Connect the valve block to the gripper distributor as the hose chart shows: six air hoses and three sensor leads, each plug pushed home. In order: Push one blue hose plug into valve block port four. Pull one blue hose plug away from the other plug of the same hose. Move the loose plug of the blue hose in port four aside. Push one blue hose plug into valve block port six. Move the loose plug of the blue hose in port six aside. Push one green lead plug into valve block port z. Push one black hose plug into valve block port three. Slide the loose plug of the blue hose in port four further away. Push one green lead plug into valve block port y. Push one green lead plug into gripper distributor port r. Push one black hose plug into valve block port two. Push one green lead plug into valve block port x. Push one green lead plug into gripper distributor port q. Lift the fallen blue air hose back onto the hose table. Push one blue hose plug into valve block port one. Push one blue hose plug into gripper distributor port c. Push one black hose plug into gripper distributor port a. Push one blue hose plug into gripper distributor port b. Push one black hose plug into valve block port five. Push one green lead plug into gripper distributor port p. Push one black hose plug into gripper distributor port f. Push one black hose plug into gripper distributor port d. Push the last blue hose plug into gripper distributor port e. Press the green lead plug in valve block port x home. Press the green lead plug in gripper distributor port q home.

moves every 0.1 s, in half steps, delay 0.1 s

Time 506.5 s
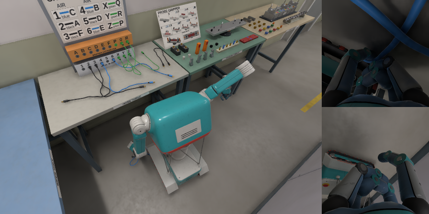C551 R654772493513596475526472408000t500518595i515500623m500484567r485500623e644662462 L459896410552585498415552502000t500482595i506500619m500516567r498500616e460794374

R508508497502500496500e493498519 L498496498500498502500 B498500495
R513524507503502490500e561566461 L496498500r512500490 B497500490
R521526506505504488500e592608417 L496498502502498500500 B496500485
R527524506505506488500e571594432 L494496502502496500500 B495499482
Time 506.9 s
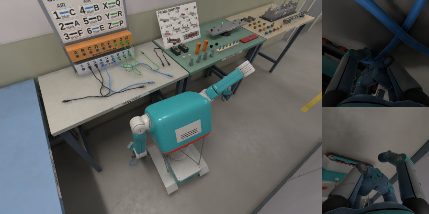C551 R657775490515596475523472407000t500518595i515500623m500484567r485500623e653669453 L460895411551586498414551503000t500482595i506500619m500516567r498500615e460794374

R501490492502506504500e439438563 L492498499500496500500 B495499480
R397488672563468533500e350374690 L492498497500496500500r512500490 B495498477
R440500605544484523500e341386705 L494498496500494500500 B494498477
R517498459490508497500e432446585 L493498490500492500500 B494497478
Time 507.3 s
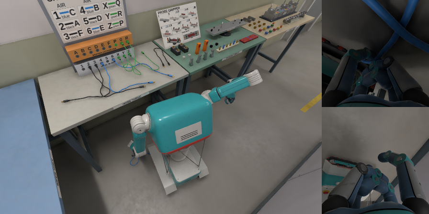C551 R662774487510598483520481404000t500518595i515500623m500484567r485500623e650662453 L460895413552586497415552505000t500482595i506500619m500516567r498500616e460794376

R539498429479512488500e489490511 L493498490500492500500 B495496479
R442506661555468512500e458490577 L493498490500494500500 B495496481
R441508671557474514500e436482607 L495496492500494500500 B496495484
R479508562518496505500e452490580 L497498490 B497494486
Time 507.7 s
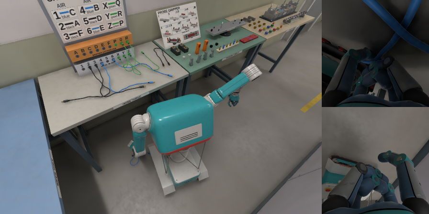C551 R666775481509599487517485403000t500518595i515500623m500484566r485500623e648659453 L460895412551586497414551505000t500482595i506500619m500516567r498500616e459794376

R524500446482510495500e489498517 L497496492500496500500 B499494491
R543476358449514492500e549512412 L497496490500496500500
R526478400461508495500e567526382 L499498492500496500500
R509484459482502497500e559534403 L499496492
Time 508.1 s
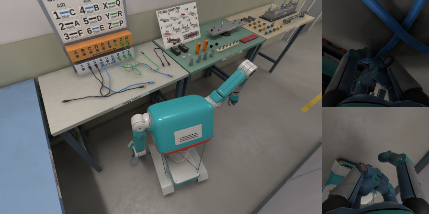C551 R670774471508597477512476404000t500518595i515500623m500484567r485500623e650659447 L460895411552586497415552504000t500482595i506500619m500516567r498500615e460794375

R498492500e532524453 L500498494500498500500
R496494506e513512485
R498496502500498500500e506506494
hold
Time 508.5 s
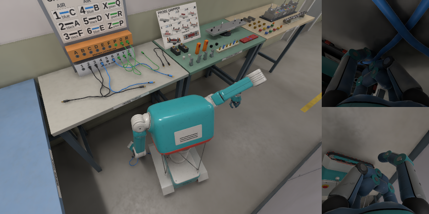C551 R670773470510596473512472405000t500518595i515500623m500484566r485500623e655663440 L460895410552586498414552503000t500482595i506500619m500516567r498500615e460794374

R500498500
hold
B500500500
hold
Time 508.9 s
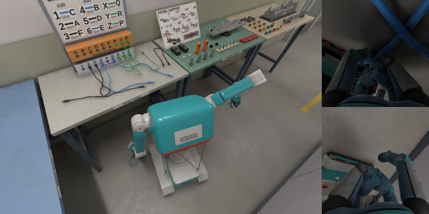C551 R670773470510596473513472405000t500518595i515500623m500484567r485500623e655663440 L460895410552586498414552503000t500482595i506500619m500516567r498500615e460794374

hold
hold
hold
Lr512500490
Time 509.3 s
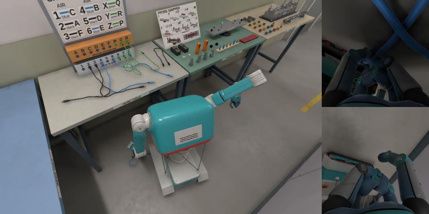C551 R670773470510596473513472405000t500518595i515500623m500484567r485500623e655663440 L460895410552586498414552503000t500482595i506500619m500516567r498500615e460794374

hold
hold
hold
hold
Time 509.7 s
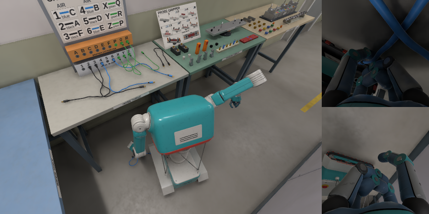C551 R670773470510596473513472405000t500518595i515500623m500484566r485500623e655663440 L460895410552586498414552503000t500482595i506500619m500516567r498500615e460794374

Lr512500490
hold
hold
hold
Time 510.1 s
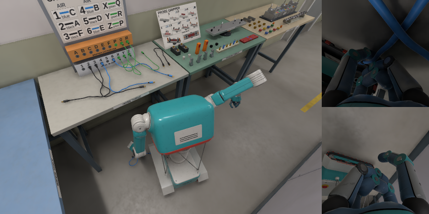C551 R670773470510596473513472405000t500518595i515500623m500484567r485500623e655663440 L460895410552586498414552503000t500482595i506500619m500516567r499500615e460794374

Li498500500r504500500
Li510500502r487500506
hold
Li509500501
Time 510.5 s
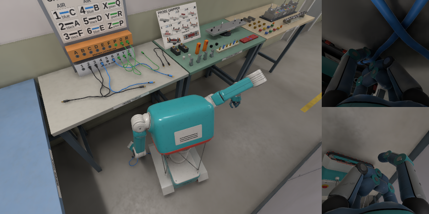C551 R670773470510596473513472405000t500518595i515500623m500484566r485500623e655663440 L460895410552586498414552503000t500482595i510500621m500516567r494500618e460794374

Li511500503r488500504
Li509500502r489500503
Li507500502
Li510500501r491500501
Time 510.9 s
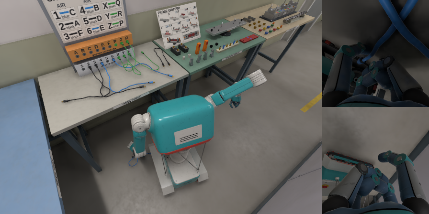C551 R670773470510596473513472405000t500518595i515500623m500484567r485500623e655663440 L460895410552586498414552503000t500482595i520500622m500516567r481500622e460794374

Li511500501r489500501
Li512500501r488500501
Li509500502r489500502
Li503500502r493500502
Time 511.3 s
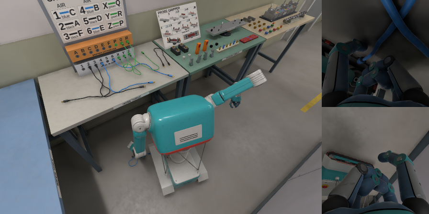C551 R670773470510596473513472405000t500518595i515500623m500484567r485500623e655663440 L460895410552586498414552503000t500482595i529500623m500516567r473500623e460793374

Li496500502r499500503
hold
L498496500
L496490500i491500497r510500497
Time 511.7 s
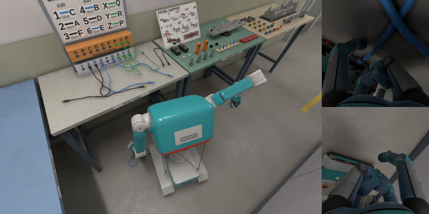C551 R670773470510596473513472405000t500518595i515500623m500484567r485500623e655663440 L459895410552586498414552503000t500482595i528500625m500516567r471500625e460793374

L490478501500498502500r513500496
L484466501500494502500i497500498r508500497
L486470503500486504500i501500500r500500499
L492484503500488504500r496500501
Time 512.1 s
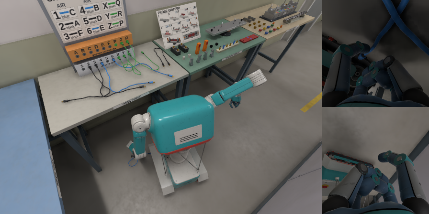C551 R670773470510596473513472405000t500518595i515500623m500484567r485500623e655663440 L457890410550586500414550500000t500482595i521500622m500516567r481500622e461792368

hold
hold
Li501500500
L500496500500498500500r499500500
